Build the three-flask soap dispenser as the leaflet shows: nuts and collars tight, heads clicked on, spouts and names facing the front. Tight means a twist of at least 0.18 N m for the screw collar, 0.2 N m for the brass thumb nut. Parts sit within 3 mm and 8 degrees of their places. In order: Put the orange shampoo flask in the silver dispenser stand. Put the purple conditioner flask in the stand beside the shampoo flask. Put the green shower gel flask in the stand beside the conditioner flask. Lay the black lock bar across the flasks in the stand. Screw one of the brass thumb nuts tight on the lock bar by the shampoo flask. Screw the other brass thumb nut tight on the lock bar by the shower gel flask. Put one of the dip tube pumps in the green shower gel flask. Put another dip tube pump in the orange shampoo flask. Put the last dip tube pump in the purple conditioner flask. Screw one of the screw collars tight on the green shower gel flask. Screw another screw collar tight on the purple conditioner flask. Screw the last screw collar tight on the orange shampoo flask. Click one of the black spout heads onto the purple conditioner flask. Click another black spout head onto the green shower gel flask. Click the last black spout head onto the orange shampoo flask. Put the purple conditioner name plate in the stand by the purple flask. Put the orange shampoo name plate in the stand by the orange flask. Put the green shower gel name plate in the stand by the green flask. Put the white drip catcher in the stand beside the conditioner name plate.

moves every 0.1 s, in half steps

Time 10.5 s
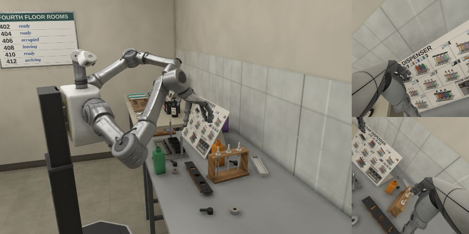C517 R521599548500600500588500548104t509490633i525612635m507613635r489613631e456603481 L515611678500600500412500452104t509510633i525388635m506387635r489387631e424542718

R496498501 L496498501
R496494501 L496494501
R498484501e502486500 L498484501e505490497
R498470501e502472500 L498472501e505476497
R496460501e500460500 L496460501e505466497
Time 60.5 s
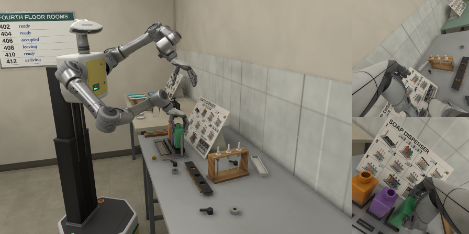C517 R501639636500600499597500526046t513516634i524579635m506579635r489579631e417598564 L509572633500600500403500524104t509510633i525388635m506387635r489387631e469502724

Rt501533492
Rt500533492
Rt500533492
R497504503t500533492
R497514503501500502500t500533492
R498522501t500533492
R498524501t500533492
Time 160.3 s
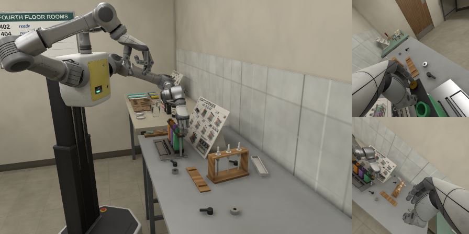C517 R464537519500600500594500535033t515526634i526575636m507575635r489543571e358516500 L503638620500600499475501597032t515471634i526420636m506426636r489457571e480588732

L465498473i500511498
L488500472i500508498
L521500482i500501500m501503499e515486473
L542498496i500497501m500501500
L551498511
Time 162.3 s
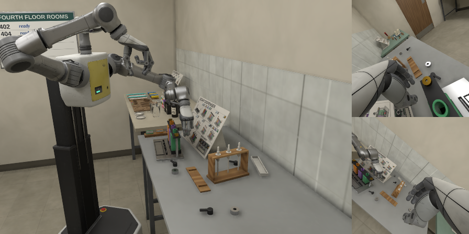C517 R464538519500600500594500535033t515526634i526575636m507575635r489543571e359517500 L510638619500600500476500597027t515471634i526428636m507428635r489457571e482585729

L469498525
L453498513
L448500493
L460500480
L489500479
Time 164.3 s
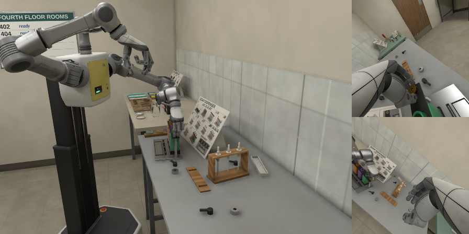C517 R464537519500600500594500535033t515526634i526575636m507575635r489543571e359517500 L497638615500600500480500598018t516468634i526432635m507435635r489457571e480589727

L498498501500534500500t503471489m499512494r500500497
L498496501500536500500t503471489i497514495r500500497
L498496501500536500500t503468487i497516494m500512494r500500497e519460488
L496496501500534500500t504465484i497519493m500513493r500500497
L495498503500534500500t504464484m500514493r500500497
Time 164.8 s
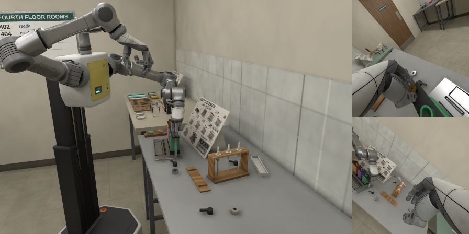C517 R464537519500600500594500535033t515526634i526575636m507575635r489543571e359517500 L497638614501600500509500600015t516466634i525432635m506437634r489457566e485580725

L495498503500536502500t504464484r500499497
L495496503500536502500t504465484r500499497
L495496503500536500500t503465484
L495498503500536500500t503465484r500499498
L495498503502536500500t503465484i497520492
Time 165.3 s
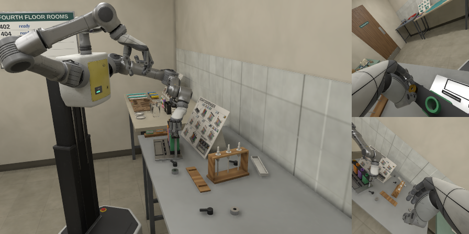C517 R464537519500600500594500535033t515526634i526575636m507575635r489543571e359517500 L497638614500600500540500592015t516465634i526432635m506437634r489456562e487576720

L495496503502536500500t503465484r500499499
L493496502500534500500t503466485m500513494r500498499
L493496502500522500500t503466485
Lt503465484
Lt503465484
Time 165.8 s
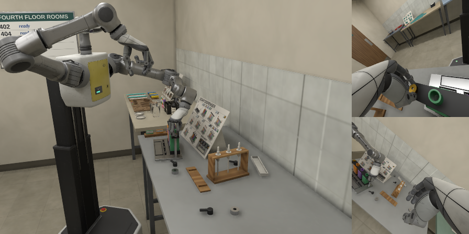C517 R464538519500600500594500535033t515526634i526575636m507575635r489543571e359517500 L497638614500600500561500579014t516465634i526431635m506438634r489453560e488576715

Lt503465484i496521492m500510495
L497498503500500500500t503465485
Lt503466485
Lt502466485
Lt502466485
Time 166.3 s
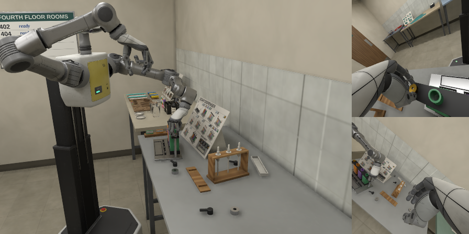C517 R463537519500600500594500535033t515526634i526575636m507575635r489543571e359517500 L497638614500600499562501579014t516465634i526431635m505439634r489453560e488576714

L498498501500500500500t502466485
Lt502466484
Lt502466484
Lt502466484i496522491
L497498503t502468486i496521492m500508496
Lt500484495i498510497m500504498
Lt500501500i501500500m500501500
Li501500500m500499500
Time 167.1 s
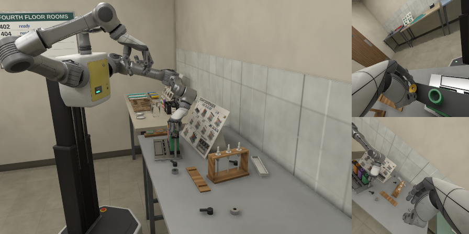C517 R463537519500600500594500535033t515526634i526575636m507575635r489543571e359517500 L497638614500600499562501578015t516466634i526430636m505439634r489453560e488576714

Li500499500
Lt500499500m500499500
Lt500500499i500498500m500498500
Lt499504500i500495500m500493500r500501501
Lt499507499i499492499m501487500r500502505
Lt499506501i499495500m502487501r500503507
Lt500503501i500499500m501494501r500503507
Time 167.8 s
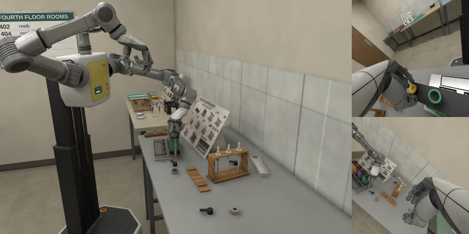C517 R463537519500600500594500535033t515526634i526575636m507575635r489543571e359517500 L497638614500600499562501579030t515472633i526423635m506428634r489455563e488576714

Lt500500501i500503501r500501506
Li500503500r500500504
Lm500501500
hold
L495498505502484499500r500500501
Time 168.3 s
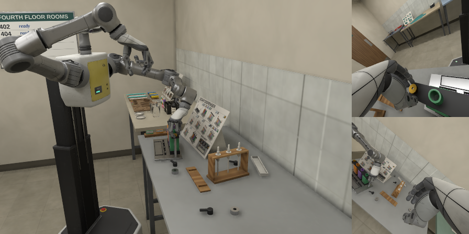C517 R463537519500600500594500535033t515526634i526575636m507575635r489543571e359517500 L497638614500600499562501579032t515474634i526425636m506425635r489456571e488576714

L492498508502458499500
L490496508500442500500
L492496506498438500500
L497498503498436500500
L498500501498436500500
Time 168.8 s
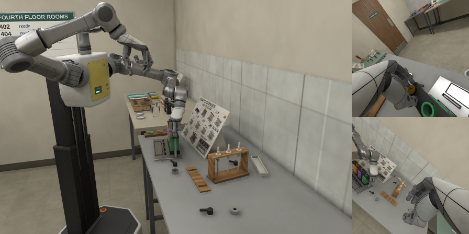C517 R463537520500600500594500535033t515526634i526575636m507575635r489543571e359517500 L496638615500600501517499599032t515474634i526425635m506425635r489456571e486578725

L498498501499436498500
L498498501499436498500
L498498501498452500500
hold
L500500502500494498500
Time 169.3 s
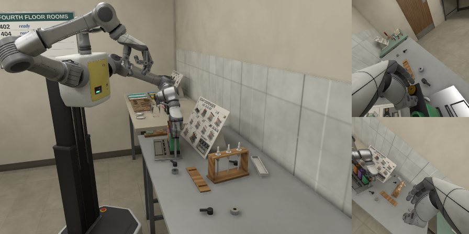C517 R463537519500600500594500535033t515526634i526575636m507575635r489543571e359517500 L495638615499600500473500596032t515474634i526425635m506425635r489456571e481588727

hold
hold
Lt500499500i500501500
L498498501498502500500t501495500i500504500m500503500
L498500500t501494500i500505500m500504500
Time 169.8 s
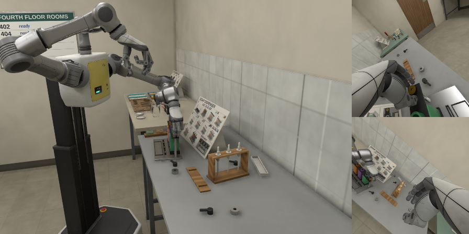C517 R463537519500600500594500535033t515526634i526575636m507575635r489543571e359517500 L496638614500600500473500596027t515471634i526428636m506427635r489456571e481589727

Lt501495500i500505500m500504500
Lt500498500i500505500m500504500
Lt500500499i500505500m500504500
Li500506500m500504501
Li500500499m500504500
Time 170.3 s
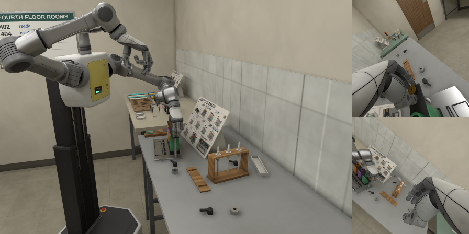C517 R463537519500600500594500535033t515526634i526575636m507575635r489543571e359517500 L496638614500600500473500596021t515471634i526433636m506433636r489456571e481589727

L500498502500502500500m500505500
L499498504500516500500t500500501m501503499
L497498503500528500500t501487497i499509498m500506497r500500499
L497498503500534500500t502478494i498514497m500510495r500500497
L497498503500536500500t502475491i498515496m499512494
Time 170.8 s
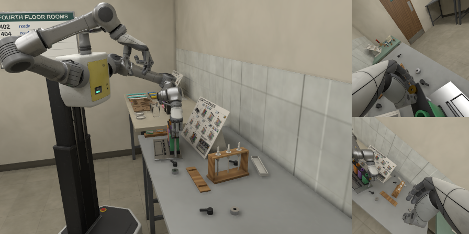C517 R464537519500600500594500535033t515526634i526575636m507575635r489543571e359517500 L496638614500600500490500599017t515468634i526434635m507435635r489456570e483584727

L497498503500538500500t502473490i497516495m499513494r500500497
L497498503500536502500t503472489i497517494m499513493r500500497
L497498503500536502500t503469488i496519493m500515493r500500497
L498498501500536500500t503466486i496521492m500516492r500500497
L498498501500538500500t503467485i496521491r500499497
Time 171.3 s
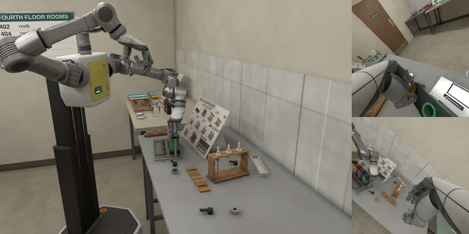C517 R463537519500600500594500535033t515526634i526575636m507575635r489543571e359517500 L496638614500600500523500597016t516467634i526434636m506437634r489456565e487576724

L495498503502538500500t503466485r500499497
L493498504502538500500t503466486i496522491m500512494r500499497
L493498504500538500500t503467486r500499497
L493498504500538500500t503467485i496523490
L493498504502534500500t503467485r500499499
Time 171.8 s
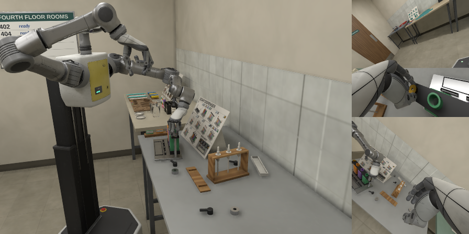C517 R464537519500600500594500535033t515526634i526575636m507575635r489543571e359517500 L496638614500600499554501584014t516467634i526433636m505440634r489455561e488574717

L493498504502522500500t502467485
Lt502468486i495525490m501510495
Lt502468486m501508495
Lt502468486m501508496
L497498503500500500500t502468486
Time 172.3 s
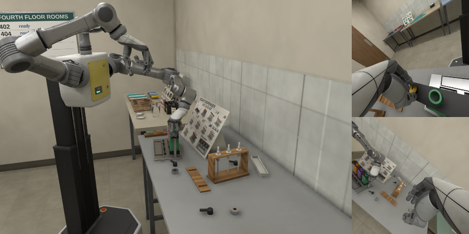C517 R464538519500600500594500535033t515526634i526575636m507575635r489543571e358517500 L496638614500600499562501579014t516466633i522432636m506441634r489454561e489573714

Lt501468486i500526489
Lt501468486i500526489m500507496
Lt501469486
Lt501468486m500505497
Lt500470488i496524490
L494498509t500485495i498512496m500502499
L491498510t500501500i501500500m499500500
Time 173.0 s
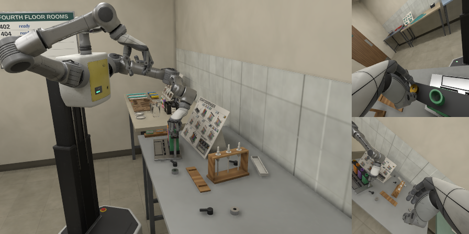C517 R464538519500600500594500535033t515526634i526575636m507575635r489543571e359517500 L497638613500600499562501579013t516466633i525432636m507442633r489454561e489574714

L491498510502502499500i501500500m500499500
Li501500500
Lt500500499i500500499m501500499
Lt500501499i499499499m500499499
Lt499505500i499496500m500494500r500500501
Lt499508501i499493500m501485501r500502505
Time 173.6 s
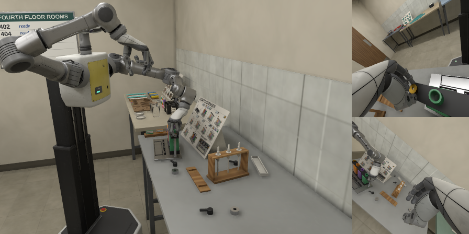C517 R464538519500600500594500535033t515526634i526575636m507575635r489543571e359517500 L496638614500600500562500578020t515469633i526428636m506438633r489454561e489573714

Lt499506501i500495499m501483501r500501506
Lt500502501i500498499m501487501r500501506
Li500501500m500497501r500501506
Lm500502500
hold
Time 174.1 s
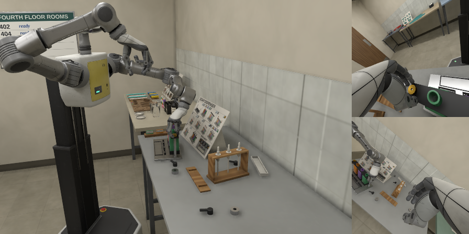C517 R463537519500600500594500535033t515526634i526575636m507575635r489543571e359517500 L496638614500600500562500578035t514474634i525424635m507422635r489456569e489574714

Lm500502500r500500501
hold
hold
L497498503
hold
hold
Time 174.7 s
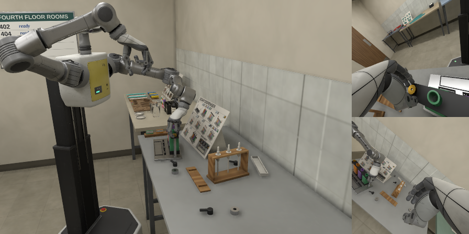C517 R463537519500600500594500535033t515526634i526575636m507575635r489543571e359517500 L496638614500600500562500578033t514474634i525425636m507425635r489456571e489574714

R509508506t499496500i500504500m500504500 L501484504500498500500
R524526512500498500500t499493500i500507500m500507500 L504462507500494502500
R542546521500494500500i500507500 L508442527498488501500
R557560527500494500500 L512430559498478500500
R566570533500494500500 L514424584500470500500e491448595
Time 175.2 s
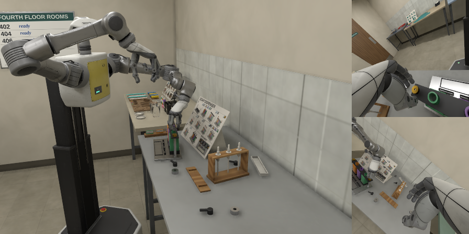C517 R470545522499600501593500538046t514520634i526582636m507582635r489543571e367521498 L497629618500600499557501582033t514474634i525425636m507425635r489456571e489568723

R571578538498492500500t500499500 L514418594500468500500e483442603
R573582539499492498500 L513416596500466502500e476442599
R576584535499492498500 L513418596501466502500e468442595
R576584533500492498500 L516416595501466502500e460440593
R576584535500492498500 L516416595500466502500
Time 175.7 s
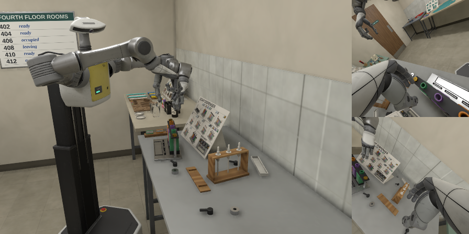C517 R492569531499600501589501545047t513519634i526583636m507582635r489543571e387532497 L502606645500600499526500597033t514474634i525425636m507425635r489456571e481551751

R575584537499492498500 L515416596500466500500
R577584538499492498500 L515416596502466500500
R576584535499492498500 L515416596501466502500
R576584535499492498500e583552531 L516416595501466502500
R576584535499492498500e583552539 L516416595501466502500
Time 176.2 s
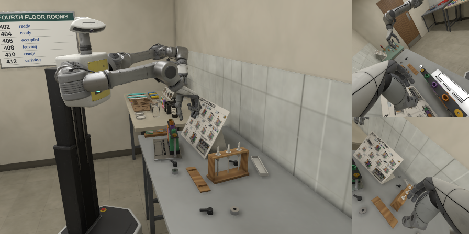C517 R511589540498600501586501551047t513519634i526583636m507582635r489543571e408547503 L505586668500600499497501600033t514474634i525425636m507425635r489456571e464536772

R576584533499492498500e582552543 L516414595500466500500
R576584533499492496500 L516416595500466500500
R576584533499492496500 L515418596501466502500e436460534
R576578533499492498500 L516410595502466500500
R572580532499492498500 L514414592502466500500
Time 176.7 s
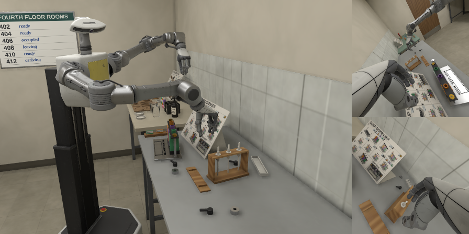C517 R534614550499600501581501558047t513519634i526583636m507582635r489543571e429560517 L510561696500600499463501593033t514474634i525425636m507425635r489456571e444522784

R563568528499494498500 L514418592502466500500
R551554521499496498500 L515418590500466500500
R535538515499496496500 L511426579500472500500
R520524509 L507438564502476500500
R510512502499500498500 L505454545502482500500
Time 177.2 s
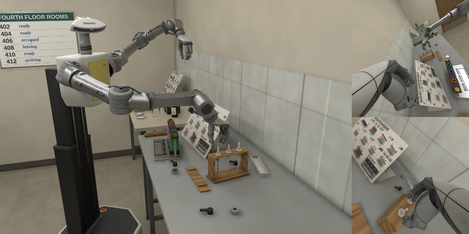C517 R547628556499600501578500562047t513519634i526583636m507582635r489543571e442568532 L514542718500600499439501579033t514474634i525425636m507425635r489456571e432517788

L503470528502488500500
L501484515
hold
hold
hold
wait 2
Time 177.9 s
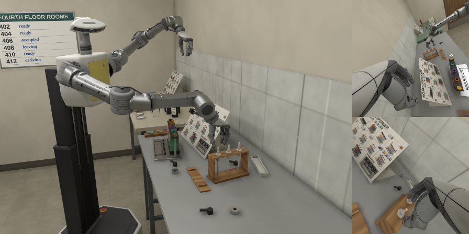C517 R548629556500600500579500562047t513519634i526583636m507582635r489543571e442568533 L515538723500600500434500575033t514474634i525425636m507425635r489456571e431516789

R495496497 L497496495
L498496493
hold
L495498497
hold
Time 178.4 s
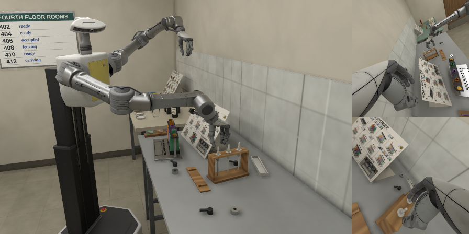C517 R548629555500600500579500562047t513519634i526583636m507582635r489543571e442568532 L515538722500600500434500576033t514474634i525425636m507425635r489456571e431516788

R496500499t500502500i500497500m500499500 L496498499
R497514497t501505500i500494500m500495500
R497530497
R497536497t501505500i500494500m500495500
R496534499t501504500i500494500m500495500
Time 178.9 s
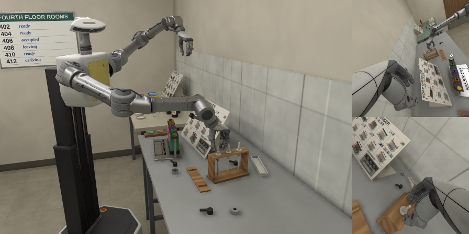C517 R548634555500600500578500562037t514524634i526577636m507577635r489543571e443571534 L515538722500600500434500576033t514474634i525425636m507425635r489456571e431516788

R496526499t501504500i500494500m500495500
R496518499t501504500i500494500m500495500
Rt501504500i500494500m500495500
R496500499t501504500i500494500m500495500
Rt501504500i500494500m500495500
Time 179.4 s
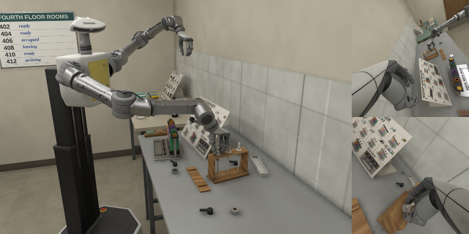C517 R548639555500600500579500562021t515530634i526566636m507569635r489543571e443573536 L515538722500600500434500576033t514474634i525425636m507425635r489456571e431516788

Rt501504500i500494499m500495500
Rt501504500i500493499m500495500
Rt501504500i500494500m500495500
Rt501504500m500495500
Rt501504500i500495500m500495500
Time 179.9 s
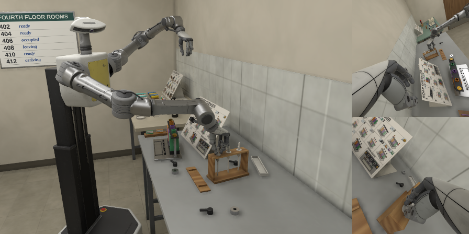C517 R548639555500600500579500562009t516535634i526558636m507562635r489543571e443573536 L515538722500600500434500576033t514474634i525425636m507425635r489456571e431516788

Rt500502500i499497500m500495500
Rt500499500i499499499m500495500
Rt500504499i499497499m500499499
Rt501512497i499494498m500497498r500500498
Rt501515496i498493498r500500497
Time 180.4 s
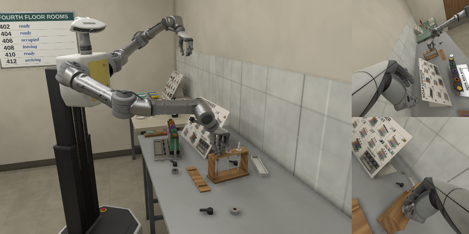C517 R548639555500600500579500562004t516537634i526557636m507558635r489543570e443573536 L515538722500600500434500576033t514474634i525425636m507425635r489456571e431516788

Rt501513496m500496497r500500497
Rt501512496i498491497m500495497r500500497
Rt501512497r500500497
Rt501511497r500500497
Rt501512496i497492497r500500497
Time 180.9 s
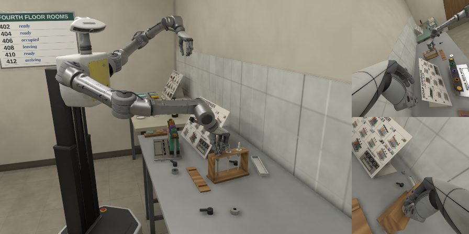C517 R548639555500600500579500562003t516538634i527556636m507558635r489543565e443573536 L515538722500600500434500576033t514474634i525425636m507425635r489456571e431516788

Rt501512496r500501497
R496494499t501512496r500501497
R496476501t501512496m499495498r500501497
R494452501t501512496r500501498e502472490
R494434501t501512496
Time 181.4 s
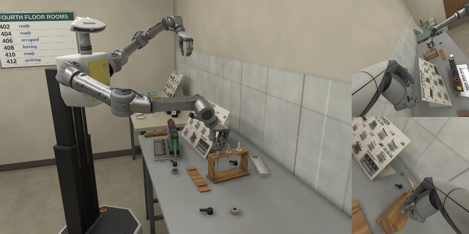C517 R548634555500600500579500562003t517538634i526556636m507558635r489545561e442570534 L515538722499600500434500576033t514474634i525425636m507425635r489456571e431516788

R496424501t501513496r500502499
R496422501500498500500t501512496
R496422499t501512496
R496422501500500500500t500512496
R493424504t500512496
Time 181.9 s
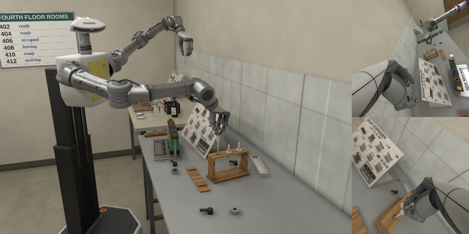C517 R547612556500600500578500562003t517538634i526556636m506558635r489547560e441561530 L515538722499600500434500576033t514474634i525425636m507425635r489456571e431516788

R480432522t500512496e497466489
R465442541t500512496e488470481
R449452564t500513496e478476474
R436460583502502500500t500514495i497491496
R429474594t501516495i497490496m500494498
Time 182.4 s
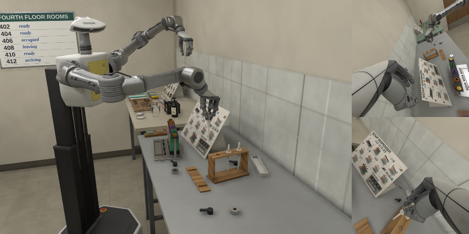C517 R536598572501600499579500561002t517538634i526556636m506558635r489547560e436553522 L515538722500600500434500576033t514474634i525425636m507425635r489456571e431516788

R427488595t501517494m500493497
R427496597503502503500t500517494i497489496
R427498597t500516495
R427502597t500516495
R427502597t500516495
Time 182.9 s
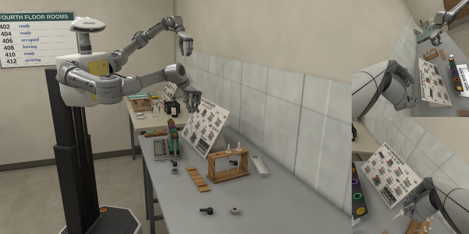C517 R517598598500600500580500560002t517539634i526556636m507558635r489547560e433554520 L515538722499600500434500576033t514474634i525425636m507425635r489456571e431516788

R427502597t500517494
R427502595502502500500t500517494e521512522
R429508594t500517494
R433512587t500516495
R445514571501500502500t500516495
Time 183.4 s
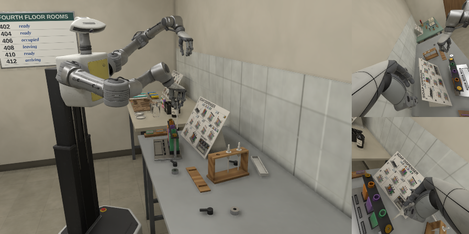C517 R499600622500600501580499559002t517539634i526556636m507558635r489547560e438559526 L515538722500600500434500576033t514474634i525425636m507425635r489456571e431516788

R458512553t500516494
R471508536t500517494
R480504522502500500500t500517494i497490496
R490500508t500514495i497491496m499494497
R494498501t499511497i498492497m499496498
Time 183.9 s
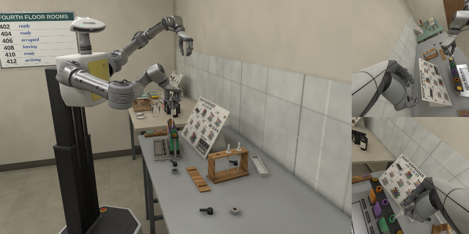C517 R493602630499600502581500559002t517539634i526556636m507558635r489547560e442563530 L515538722500600500434500576033t514474634i525425636m507425635r489456571e431516788

Rt499511496
Rt499511496
Rt499511496
R499498498503500497500t499511496
R500498498506500493500t499511497
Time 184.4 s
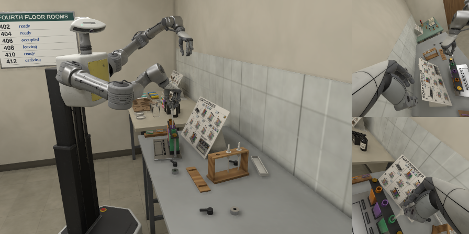C517 R494602630501600503581498559002t517539634i527556636m506558635r489547560e441563530 L515538722500600500434500576033t514474634i525425636m507425635r489456571e431516788

Rt499511497
R497498497t499511497
Rt499511496
Rt499511496
Rt499511496
